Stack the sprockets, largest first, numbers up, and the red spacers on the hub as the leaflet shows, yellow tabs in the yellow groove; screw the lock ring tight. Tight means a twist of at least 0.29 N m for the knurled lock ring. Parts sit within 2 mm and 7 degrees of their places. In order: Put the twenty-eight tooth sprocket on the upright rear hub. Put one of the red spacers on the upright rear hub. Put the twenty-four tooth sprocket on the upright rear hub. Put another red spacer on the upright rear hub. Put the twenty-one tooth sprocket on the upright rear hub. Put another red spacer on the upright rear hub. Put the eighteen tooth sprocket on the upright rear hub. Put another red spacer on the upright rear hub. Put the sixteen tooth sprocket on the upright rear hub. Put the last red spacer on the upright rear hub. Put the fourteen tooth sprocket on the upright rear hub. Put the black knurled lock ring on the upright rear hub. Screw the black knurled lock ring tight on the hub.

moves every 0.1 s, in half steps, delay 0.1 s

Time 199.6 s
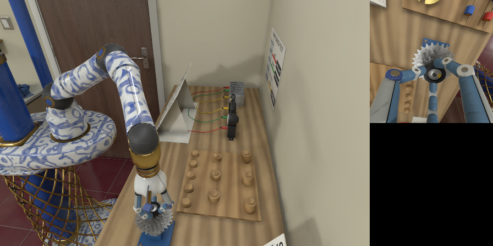C534 R472650363500600500414500551035t500479644i527496644m480519646e441561434

Ri461510483m527482485
R490500501498500501500i461512482m527481484
Rt501510496i461513483m527480484
R498498501500500500500t501510495m527480484
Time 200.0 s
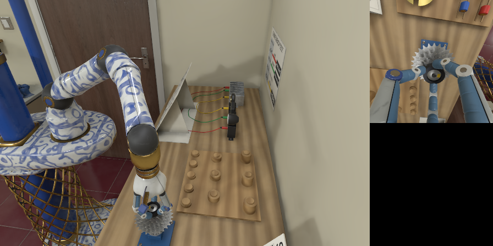C534 R471650363500600501415499553035t500478644i526496643m478518646e441561434

Rt501510495m527480484
Rt501510495i461514484m527479484
Rt501510495m526478484
R498498501500500500500t501511495m526477483
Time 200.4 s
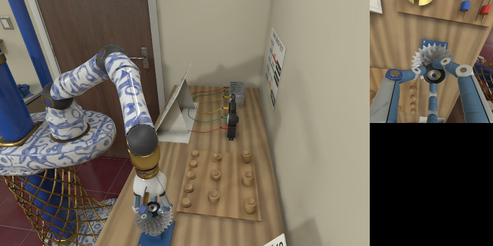C534 R472650363500600502415499552035t500479644i526496643m478518647e441562433

Rt501511495
Rt501511495m526477483
Rt501511495m526477483
Rt501511495m527476482
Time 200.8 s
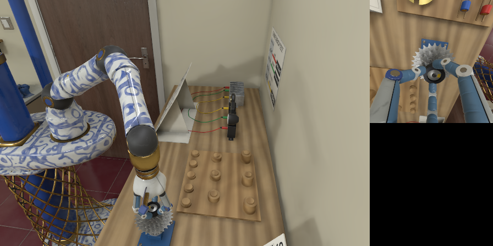C534 R472650363500600502415499552034t500479644i526496643m477516647e440562433

Rt501506497i475505492m516487492
R493500504496502501500t500501500i498500500m503501500
R491500505t500499500i501500500m501503500
Rt500498500i501501500m500503500
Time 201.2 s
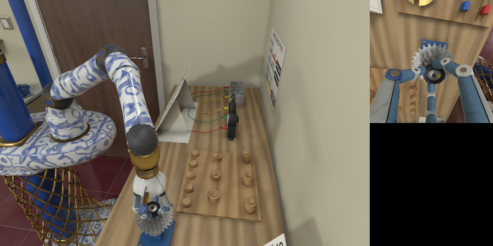C534 R471650363500600501415500553039t500476645i528495643m475515647e441561434

Rt500499499i501503500m499504500
Rt500499499i501503500m498503500
R498500501498500501500t500494501i505511502m496502500
Rt500491502i504517503m496500500
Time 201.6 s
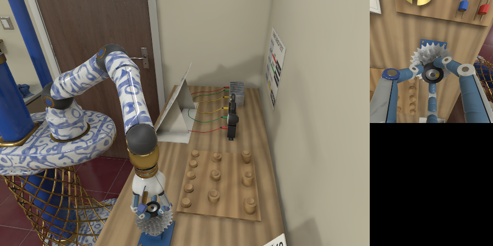C534 R471650364499600500415499553045t500472644i531499644m473519647e441561434

Rt500491502i503515502
Rt500496501i499511501
Ri498506501m499499500
R500498500t500501500
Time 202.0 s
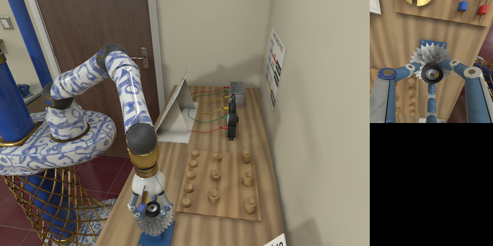C534 R470650364499600500415500553054t500465646i531516646m471518647e441561434

R500498500500480500500
R500498500500442500500i499500500
R499498498500410500500i499500500
R500498500501398502500
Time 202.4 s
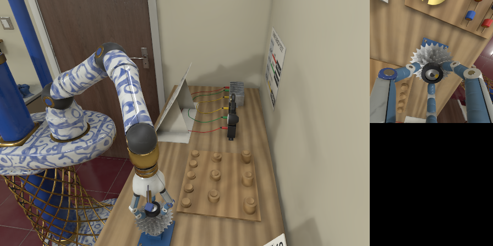C534 R470649363499600500400499508053t500466646i530517647m470517647e439559433

R500500500500398500500
R500500500502398499500
R498498501502398499500
R500498500500398500500
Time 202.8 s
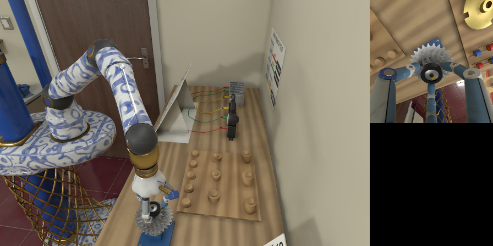C534 R470649364499600500423500437053t500466646i530517647m470517647e435555429

R500500500500398500500
R500500500500398500500
R500500500500418500500
R500498500500458500500
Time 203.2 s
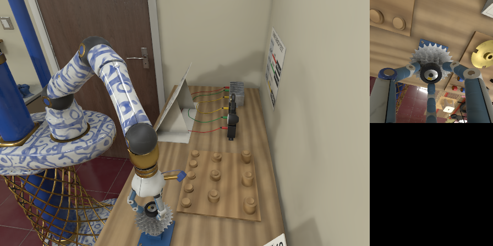C534 R471649364499600500474500404053t500466646i530517647m470517647e431553426

hold
hold
Rt500502501i497499500m503498500
Rt500504501i495497500m505497500
Rt500505500m505497500
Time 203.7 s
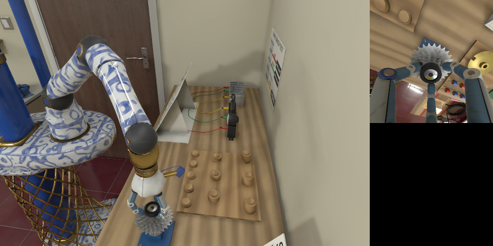C534 R470649363499600500479500402048t500467647i528516647m472516647e431553426

Rt500506500i495497500m505497500
Rt500506500i495497500m501499500
Rt500501500i495497500
Rt500505498i495498498m506496497
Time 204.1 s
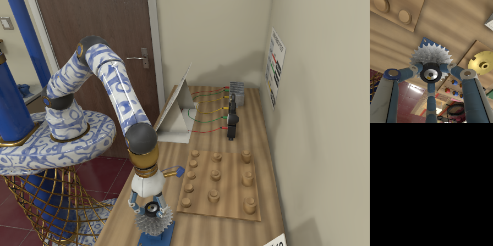C534 R470649364499600500478500402038t500473647i522513647m475514647e431553426

Rt500513495i485492493m518490492
Rt500519492i479488488m525486488
Rm523487489
hold
Ri480488490
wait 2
R500498500500502500500
R500498500500518500500
R500498500500538500500
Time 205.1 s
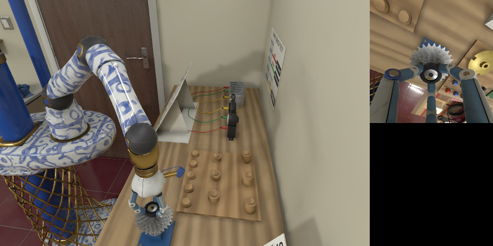C534 R470650364499600500473500404038t500473646i523512646m477515646e431553426

R500498500500548500500t500519492i477489488m523484488
R502498499500548500500t500521491i473489486m523480486
R500498500500550500500t500523490i470490484m524476484
R500498500500548500500t500524489i468492483m524473483
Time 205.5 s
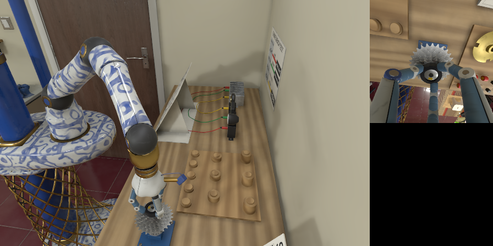C534 R471650363499600500442500419037t500474646i524506646m481521646e433554427

R498498501500538500500i467495483m523470482
R498498501498526501500i467499484m521467482
R498498501498520501500i467501485m519465482
R497498503500518500500i468504486m518463482
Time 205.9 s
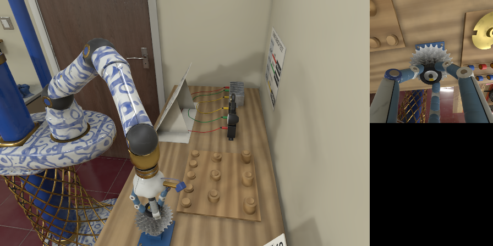C534 R471650363499600500426499433036t500474646i522504645m482523646e434555428

R498498505500518500500i469504486m518462482
R498498505500518500500i469504486m517460481
R499498503500496500500t501524488i469505486m516459481
hold
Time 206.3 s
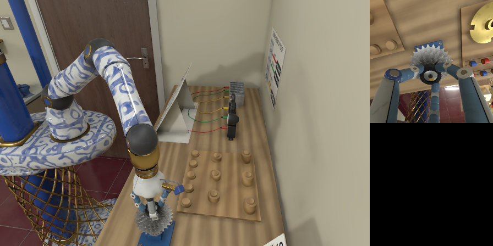C534 R471650363499600500422499437036t500474646i521505645m480522646e434555428

Rt501524488i469506486
hold
hold
R498498501500500500500i469505486
hold
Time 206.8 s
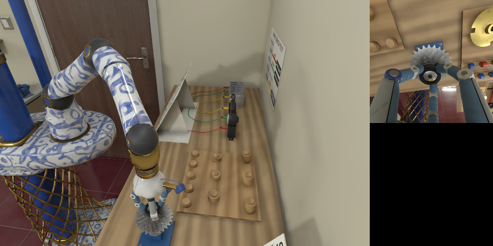C534 R471649362499600500425499434037t500473646i514517645m476518647e434555428

hold
Ri485488490
R503500503i499483498
Ri507482502m522467479
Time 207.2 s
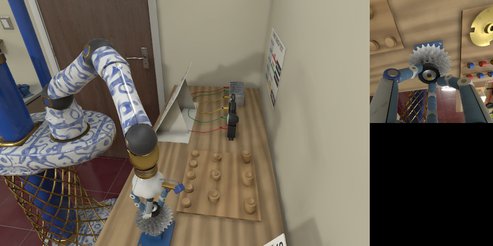C534 R470649362499600499424499435037t500471647i499523638m477515647e434555428

Rt500525489i506485502m524471480
Rt500512496i501495501m512488494
R506500504502502499500t500501500i499501500m499500501
Rt500499500i500501500m498500500
R503502503t500498500i501500500m498499500
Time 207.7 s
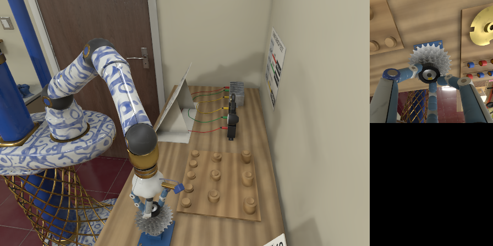C534 R471649363499600500423499436041t500470647i499524638m476519648e434555428

Rt500497500i502500500m498498499
Rt500496499i504501500m497499499
Rt500491500i522503505m492502499
Rt500487500i537503507m486505499
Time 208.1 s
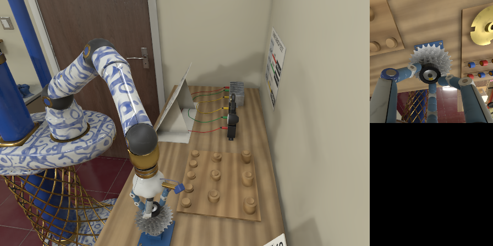C534 R471649363499600500423499436048t500465646i504526639m472518647e434555428

Rt500484500i549503506m485507500
Rt500483500i534504503m485508500
Rt500485500i517503501m488507500
Rt500492500
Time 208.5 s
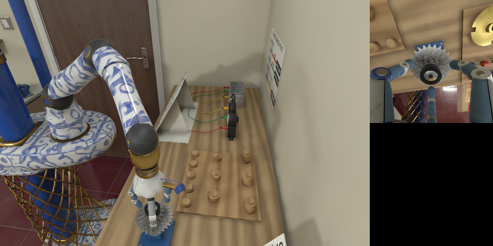C534 R471650363499600500423499436092t500446647i549529646m456526647e434555428

Rt500498500
Rm498501500
hold
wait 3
R500496500
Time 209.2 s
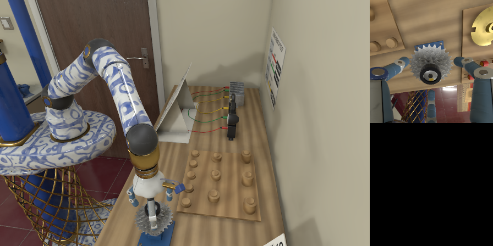C534 R471650363499600500424499436100t500442647i551530646m450529647e434555428

R500492500
R500482500
R498474501
R498470501
